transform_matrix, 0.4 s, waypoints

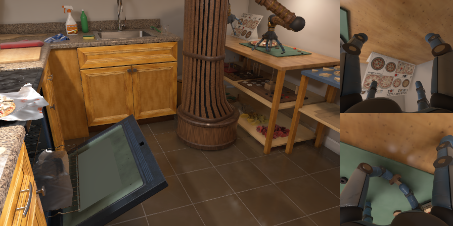R 511 -248 812, 0 0 -100, 76 65 0, 31, tips 0 -26 163, 138 0 165, 0 24 163, -139 0 163. L 687 301 946, 58 10 -81, -68 60 -41, 195, tips 0 110 179, 110 0 179, 0 -110 179, -110 0 179. Base. Camera -1848 -1466 1353, 61 66 -43, 74 -68 0
right matrix: -0.654 0.756 -0.001 0.511 0.756 0.654 0.005 -0.248 0.004 0.002 -1.000 0.812; gripper: 0.031; thumb: 0.000 -0.026 0.163; index: 0.138 0.000 0.165; middle: 0.000 0.024 0.163; ring: -0.139 0.000 0.163
left matrix: -0.443 -0.685 0.579 0.687 -0.794 0.599 0.102 0.301 -0.417 -0.415 -0.809 0.946; gripper: 0.195; thumb: 0.000 0.110 0.179; index: 0.110 0.000 0.179; middle: 0.000 -0.110 0.179; ring: -0.110 0.000 0.179
base: 0.000 0.000 0.000

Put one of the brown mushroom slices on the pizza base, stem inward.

right matrix: -0.674 0.739 -0.002 0.516 0.739 0.674 0.006 -0.247 0.005 0.003 -1.000 0.834; gripper: 0.027; thumb: 0.000 -0.025 0.162; index: 0.141 0.000 0.162; middle: 0.000 0.022 0.162; ring: -0.137 0.000 0.164
left matrix: -0.443 -0.685 0.578 0.686 -0.794 0.599 0.102 0.301 -0.416 -0.414 -0.809 0.946
